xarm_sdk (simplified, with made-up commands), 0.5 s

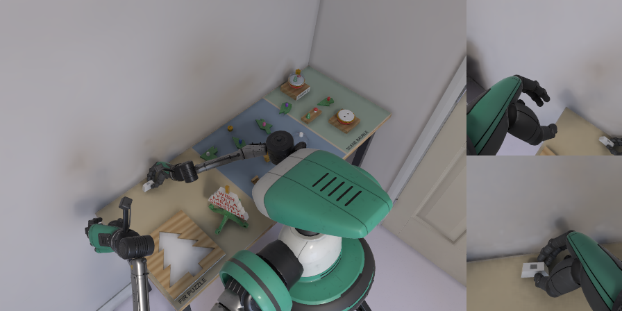R 693 127 21, 24 56 -79, 92 -40 0, 20, tips 15 30 123, 23 64 125, 6 66 124, -10 40 65, -21 39 59. L 482 369 283, 58 -41 -70, -58 -81 0, 40, tips 15 -19 124, 24 -74 125, 7 -74 125, -10 -40 66, -21 -39 60. Base. Camera -139 472 1235, 46 -43 -78, -68 -73 0
right.set_servo_cartesian([692.6, 127.3, 20.8, 179.9, -37.9, 66.7])
right.set_gripper_position(176)
right.move_thumb(15.3, 30.5, 123.1)
right.move_index(23.2, 64.4, 124.8)
right.move_middle(6.5, 66.4, 124.3)
right.move_ring(-9.8, 40.2, 65.3)
right.move_little(-21.2, 39.4, 58.9)
left.set_servo_cartesian([481.6, 369.1, 282.9, -179.9, -45.2, -35.5])
left.set_gripper_position(354)
left.move_thumb(14.9, -19.1, 124.5)
left.move_index(23.9, -74.4, 125.4)
left.move_middle(6.5, -73.9, 124.8)
left.move_ring(-9.8, -39.8, 66.0)
left.move_little(-21.4, -38.8, 60.0)
base.move(0.0, 0.0, 0.0)

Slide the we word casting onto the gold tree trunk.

right.set_servo_cartesian([691.9, 128.4, 20.0, 179.9, -37.9, 67.9])
right.set_gripper_position(149)
right.move_thumb(15.2, 31.7, 124.4)
right.move_index(23.6, 63.3, 125.0)
right.move_middle(6.5, 62.3, 125.3)
right.move_ring(-9.9, 40.1, 65.5)
right.move_little(-21.0, 39.4, 60.0)
left.set_servo_cartesian([481.4, 369.1, 283.0, -179.9, -45.2, -35.5])
left.set_gripper_position(350)
left.move_thumb(15.2, -19.4, 124.6)
left.move_index(23.5, -74.6, 125.1)
left.move_middle(6.6, -73.6, 124.8)
left.move_ring(-9.8, -39.8, 65.7)
left.move_little(-21.1, -38.8, 60.0)
base.move(-0.2, 0.1, 0.0)
